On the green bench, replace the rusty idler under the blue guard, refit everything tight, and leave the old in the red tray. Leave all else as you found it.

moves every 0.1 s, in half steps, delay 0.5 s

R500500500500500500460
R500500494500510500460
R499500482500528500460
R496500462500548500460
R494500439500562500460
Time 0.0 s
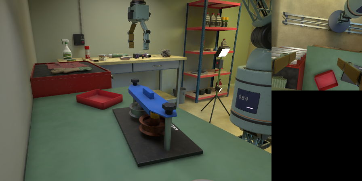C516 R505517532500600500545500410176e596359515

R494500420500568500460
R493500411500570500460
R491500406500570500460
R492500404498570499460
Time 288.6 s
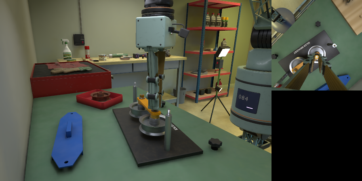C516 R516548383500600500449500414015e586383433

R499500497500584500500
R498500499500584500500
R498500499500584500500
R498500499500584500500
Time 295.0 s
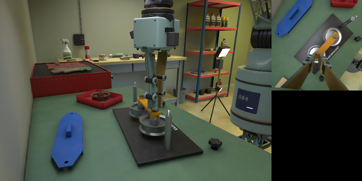C516 R516549383500600500564500577015e585383433

R499498497500586500500
R498498499500586500500
R498498499500584500500
R498498499500584500500
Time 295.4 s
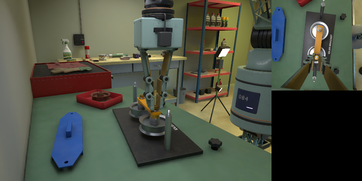C516 R516549383500600500597500526015e586383433

R499498497500584500500
R498498499499586502500
R498498499499584502500
R498498499499584502500
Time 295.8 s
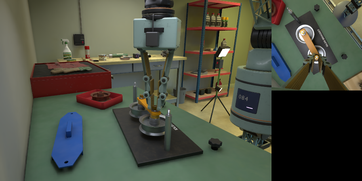C516 R516549383500600500593500464015e586383433

R498498499500586500500
R498498499500584500500
R498498499499584502500
R498498499499584502500
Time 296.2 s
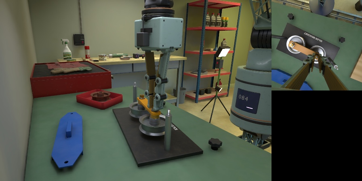C516 R516549383500600500549500413015e586383433

R498498499500584500500
R498498499500584500500
R498498499499586502500
R498498499499586502500
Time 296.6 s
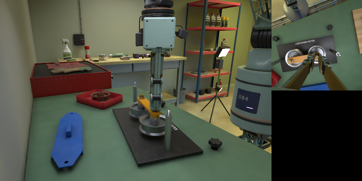C516 R516549383500600500489500401015e585383433

R498498499500584500500
R498498499500584500500
R498498499500584500500
R498498499500586500500
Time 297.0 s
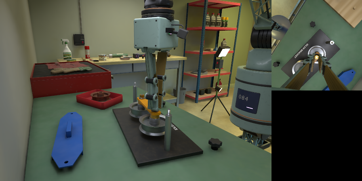C516 R516549383500600500434500425015e585383433

R500498500500584500500
R500498500500584500500
R500498500500584500500
R500498500500578500511
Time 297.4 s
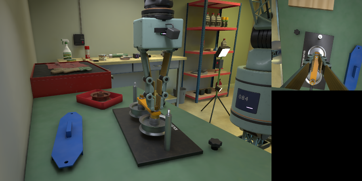C516 R516549383500600500403500478015e585383433

R500498500500548500500
hold
R500500500
R500502500500492500500
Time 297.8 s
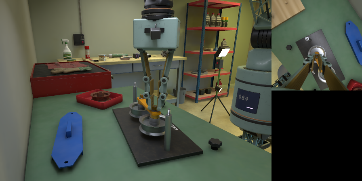C516 R516549383500600500408500539015e585383433

R500502500500462500500
R500500500500430500500
R500500500502416501500
R500500500502414501500
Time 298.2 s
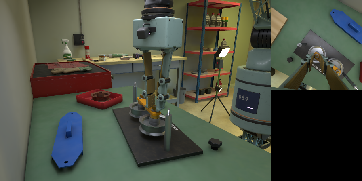C516 R515549383500600500428500569026e586383433

R500500500500416500500
R499500502500416500500
R500500500500416500500
R501500498500416500500
